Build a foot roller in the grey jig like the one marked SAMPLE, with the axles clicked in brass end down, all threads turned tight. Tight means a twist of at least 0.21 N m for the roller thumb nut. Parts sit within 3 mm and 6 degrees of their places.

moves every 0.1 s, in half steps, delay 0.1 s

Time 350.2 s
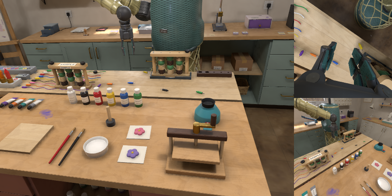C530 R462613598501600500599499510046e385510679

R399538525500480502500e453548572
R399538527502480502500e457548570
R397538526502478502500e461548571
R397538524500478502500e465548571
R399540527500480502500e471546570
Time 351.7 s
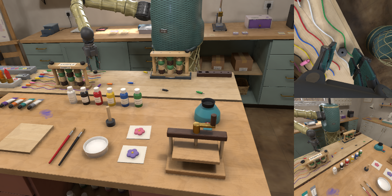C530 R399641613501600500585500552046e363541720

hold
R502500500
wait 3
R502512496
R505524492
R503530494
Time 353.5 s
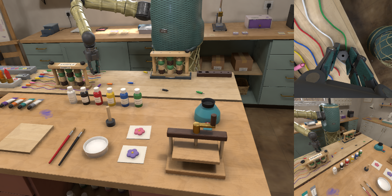C530 R399648612500600500585501553028e363543717

hold
hold
hold
R502486498
R504470498
R510452497
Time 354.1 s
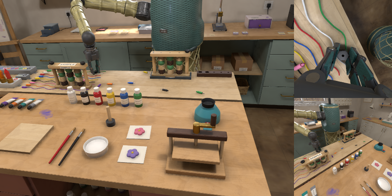C530 R399647612500600500585500553028e363542717

R521444494
R531448493502490500500e505482494
R541458490502480500500
R560464484500472500500
R582462478500466500500
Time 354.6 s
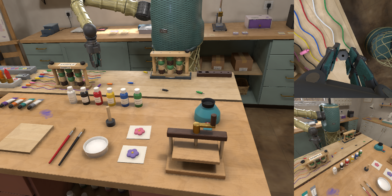C530 R406634611500600500581500559028e365537716

R595462475500464500500e518466441
R597464473500462500500e518470437
R597466475500462498500e522470436
R597466475500464498500e527468432
R597464475500464498500e529468432
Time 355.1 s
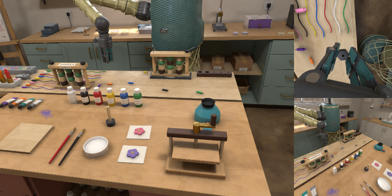C530 R430625605499600500557501582028e370527701

R597464475500462498500e533468431
R597464475500462498500e535470431
R595466475500462500500e537472429
R595466475500464500500e539474431
R593466475500464498500e541476434
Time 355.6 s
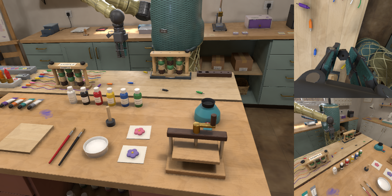C530 R456615598499600500525500597028e379518682

R589466474500462498500e540480438
R585470476500462498500e542482440
R580474480500464498500e540486444
R574476481500464500500e537490447
R560482486500470500500
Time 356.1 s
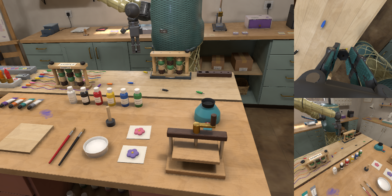C530 R479607592500600500490500600028e391512664

R547486488500476500500
R546486486498482498500
R554486485500486498500e530494463
R564486484500484500500e539496453
R570486483500482500500e545494452
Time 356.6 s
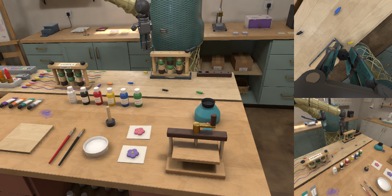C530 R494602588500600500469500595028e400510654

R558492485500484500500e536496461
R537494489500488500500
R518498496
R508500499500498498500
R504500498498498498500
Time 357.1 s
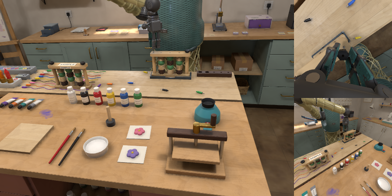C530 R507600585499600501457499591028e409509645

hold
R500500500500500500500
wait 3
R500498500
hold
hold
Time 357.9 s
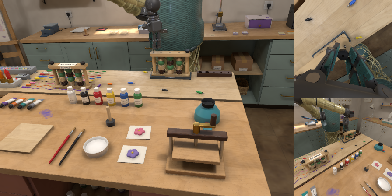C530 R507600585500600500457500590028e408509645

R500500500
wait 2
R492508499
R486518499
R486522499
R492522499
R498518500
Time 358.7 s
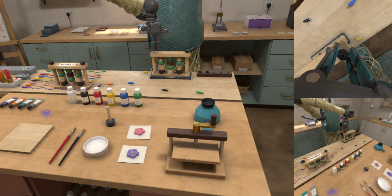C530 R505603584500600500457500590028e407511645

R500514500e499510494
R500508500e498510496
hold
hold
hold
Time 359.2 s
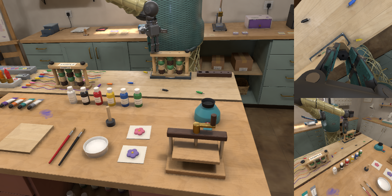C530 R504606584500600500457500590028e406512644

R500502500500542500500
R500504500500584500500e522464506
R500504500500602502500e525458508
R500504500500602500500
R500504500500602500500e531452511
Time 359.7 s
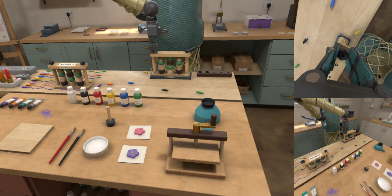C530 R504606584500600500504500600028e410506645

R500504500500604502500
R500504500500604500500e539450512
R500504500500602500500e539454512
R500504500500602500500
R500504500500604500500e551448513
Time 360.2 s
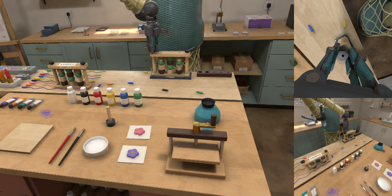C530 R504606584500600500589500547028e419493649

R500504502500604500500
R500504500500602500500e561448514
R500504502502602500500
R500504500500602500500e571448513
R500504500500602502500
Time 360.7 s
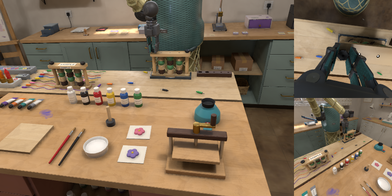C530 R504606584500600500589500455028e435479653

R500504502500602500500e581452514
R500504502500602500500e583458516
R500504500500602500500e589460515
R500504500500602502500e593464513
R500504500500596502500
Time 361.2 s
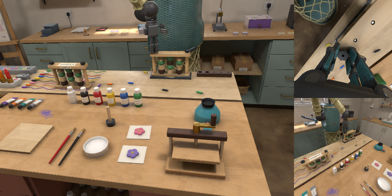C530 R504606584501600500515500401028e456466658

R500504500500560502500
R500502500500522502500
hold
hold
R500502500500454500510e457514490
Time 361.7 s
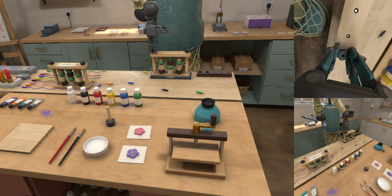C530 R504606584500600500479500402028e468462660

R500502500500408500500
R498502500502390500500e399540482
R500498500502388500500
R502496500500388500500e403552483
R502498500500390500500
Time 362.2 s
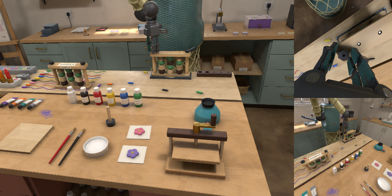C530 R504606584500600500560500420038e449470656

R500500500500390500500e416558480
R500500500500390500500
R500500500502390500500e427562481
R502498500502390500500
R502498500500390500500e441560484
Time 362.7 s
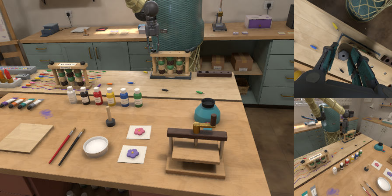C530 R504606584500600500600500501038e427485651

R502500500500388500500
R500500500502388500500e453560483
R500500500502390500500
R502502500500390500500e461556486
R502500500500390500500
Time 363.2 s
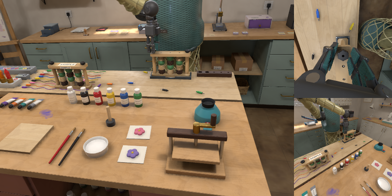C530 R504606584500600500541500591038e414500647

R500500500500392500500e469552487
R500500500500392500500
R500502500502394500500e475548488
R502500500502400500462
R502502500500466500500e492516495
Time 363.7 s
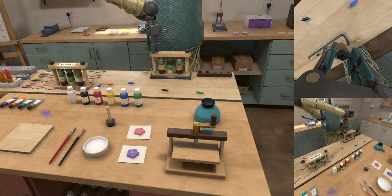C530 R504606584500600500445499583038e406514644

R502500500500550500500
R502500502500596500500e519462510
R502500502498606500500
R502500502500608500500e525454510
R502500500500608500500
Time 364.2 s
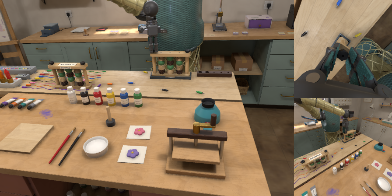C530 R504606584500600500497500600028e408509645

R502500500500608500500e533450511
R502500500500610502500e537450512
R500500500500612502500
R500500498500612500500e547444515
R500500500500612502500e549444515
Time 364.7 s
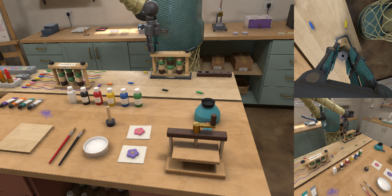C530 R504606584500600501584500554028e417495648

R500500498500610502500
R500500498500612502500e563440518
R500500500498612502500
R500500500498612502500e575440519
R500500500500612502500
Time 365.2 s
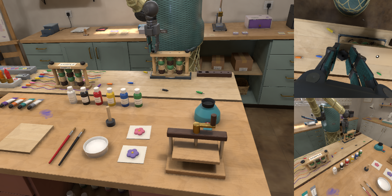C530 R504606584500600500589500454028e433480653

R498500500500612500500
R498500500500612500500e593450519
R498500502500612502500e595456517
R498500502500610502500
R498500502500610502500e605464516
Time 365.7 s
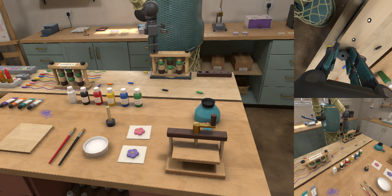C530 R504606584501600500515500401028e456466658

R498500502500612502500
R498500502502612502500e607476514
R500500504502612502500
R500500504500586502500e583490510
R500500504500542502500
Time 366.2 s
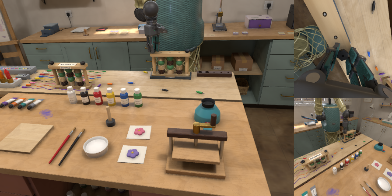C530 R504606584501600500422501437028e483459662

hold
hold
R500500500500500500500
hold
hold
hold
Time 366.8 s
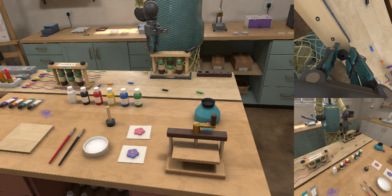C530 R504606584501600500411500454028e488458663

R500500502502452502510
R500500502502406502500e417512488
R498500500500388500500
R498500500500388498500e393524486
R502500500500388500500e393530484
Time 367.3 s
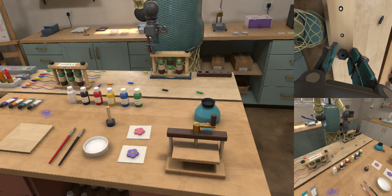C530 R504606584500600500459500409038e474460661

R502500500500390500500
R500500500502390500500e401542483
R500500500502388500500
R500500500500388500500e407552481
R502500500500390500500
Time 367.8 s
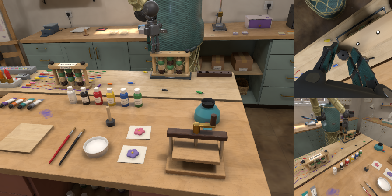C530 R504606584500600500559500419038e447470656

R500500500500390500500e418558480
R500500500502390500500
R500500500502390500500e431562481
R502500500500388500500
R502500500500388500500e441562482
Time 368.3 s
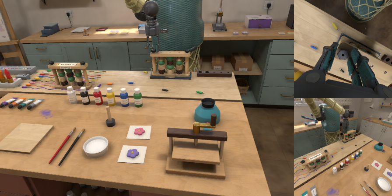C530 R504606584500600500600500510038e426486651

R502500500500388500500
R500502500502388500500e456560482
R500502500502390500500
R502502500500392500500e463554486
R502500500500394500500
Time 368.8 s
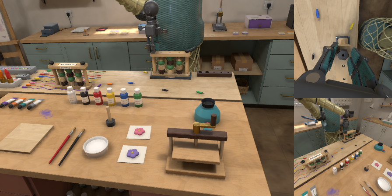C530 R504606584500600500551500586038e413501647

R500500500500394500500e473550487
R500500500500394500500
R500500500502394500500e475548490
R502500500502396500462
R502502500500456500500e490520495
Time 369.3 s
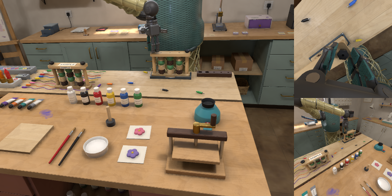C530 R504606584500600500455500589038e406514644

R502500500500542500500
R502500500500592500500e517464508
R502500500498606500500
R500500500498608500500e523454512
R500500500500606500500
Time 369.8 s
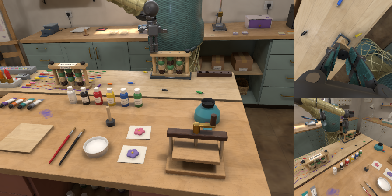C530 R504606584500600500485500599028e408510644

R500500500500606500500e529454513
R500500500500610502500e533452513
R500500500500612502500
R500500500500612500500e545442514
R500500500500612502500e547444515
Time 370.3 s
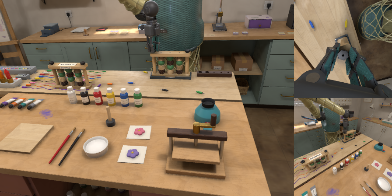C530 R504606584500600501576499564028e416497648

R500500500500612502500
R500500500500612502500e561440516
R500500500500612502500
R500500500500612502500e573440517
R500500500500610502500
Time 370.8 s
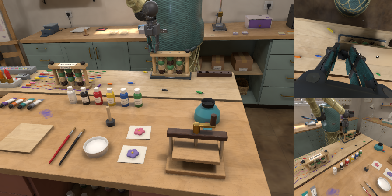C530 R504606584501600501590500456028e431482652

R500500500500610502500e587444518
R500500500500612502500e591446519
R502500500500612502500
R502500500500612502500e603454516
R500500500500612502500
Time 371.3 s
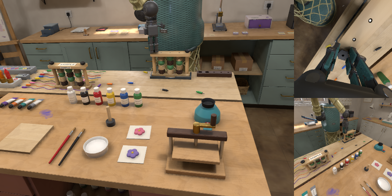C530 R504606584501600500517500402028e453467657

R500500500500610502500e605468516
R500500500500610502500
R500500500500612502500e607480512
R500500500500590502500
R500500500500546502500
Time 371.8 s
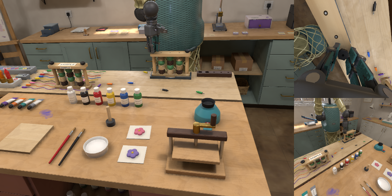C530 R504606584501600500423501436028e480459662

hold
hold
R500500500500454502510
R500500500500406502500e417514488
R500500500500388500500
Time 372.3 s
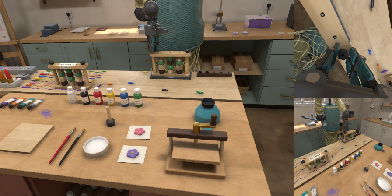C530 R505606584500600500425500434032e483459662

R498500500502388500500e393528484
R502500500502388500500
R502500500500388500500e399538482
R500500500500390500500
R498500500500390500500e403548483
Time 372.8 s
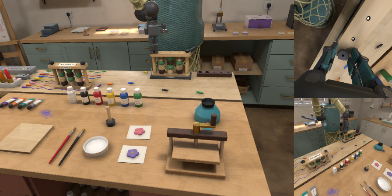C530 R504606584500600500521500402038e456466657

R500500500500390500500
R502500500500388500500e413558482
R502500500502388500500
R500500500502390500500e425562481
R500500500500390500500
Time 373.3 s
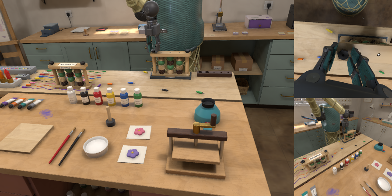C530 R504606584500600500595500469038e432481653

R500500500500388500500e439560482
R502500500502388500500
R502502500502390500500e451560483
R502502500500390500500
R500500500500388500500e459558486
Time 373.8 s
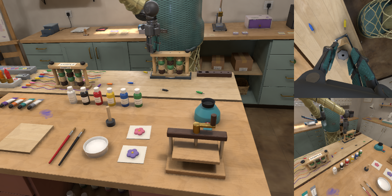C530 R504606584500600500581500558038e417497648

R500500500500390500500
R500502500502394500500e467552487
R502500500502394500500
R502500500500394500500e473548489
R500500500500394500500
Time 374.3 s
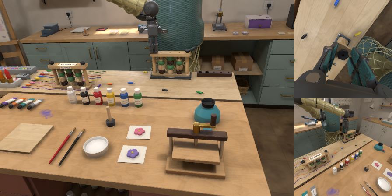C530 R504606584500600500483500599038e408510644

R500500500500396500462e479544490
R502500500500456500500
R502502500500542500500
R500502500500594500500e517464510
R500502500500608500500
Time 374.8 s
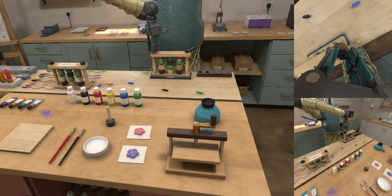C530 R504606584500600500456500590028e405516643

R500502500500608500500e523456510
R500502500500608500500
R500502500500608502500e531452509
R500502500500610502500
R500502500500612500500e539446512
